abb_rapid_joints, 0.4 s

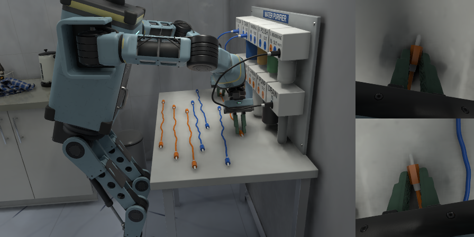R joints 106 6 -120 71 -97 85 -24, 525 -134 15, 1 -47 -88, -100 -3 0, 15. L joints 102 38 -111 87 -113 87 -33, 514 332 15, 1 47 -88, 100 -1 0, 16. Torso joints 453. Base. Camera 304 -1186 529, -2 92 -39, 100 -1 -7
T_ROB_R: MoveAbsJ [106.4,6.4,-119.8,70.9,-96.5,85.3,-23.5], vmax, fine, tool0;
T_ROB_R: g_MoveTo 15.3;
T_ROB_L: MoveAbsJ [102.2,37.6,-111.0,87.3,-113.3,86.6,-33.3], vmax, fine, tool0;
T_ROB_L: g_MoveTo 15.5;
Set_torso [453.4];
Set_base [0.0,0.0,0.0];

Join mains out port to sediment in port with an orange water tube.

T_ROB_R: MoveAbsJ [107.5,7.1,-119.5,73.4,-96.3,86.0,-22.2], vmax, fine, tool0;
T_ROB_R: g_MoveTo 0.1;
T_ROB_L: MoveAbsJ [103.0,38.2,-110.8,88.5,-113.2,87.3,-33.1], vmax, fine, tool0;
T_ROB_L: g_MoveTo 0.2;
Set_base [0.2,0.0,0.0];
